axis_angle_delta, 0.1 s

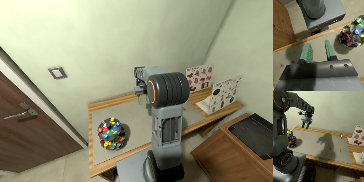R 361 -50 328, -70 14 -70, 20 98 0, 38. Base. Camera 18 136 764, 70 -27 -66, -37 -93 0

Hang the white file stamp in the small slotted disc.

position: 1.5 -3.6 -1.1; rotation: 0.02 0.06 -1.00 16.0
base: 0.0 0.0 0.0
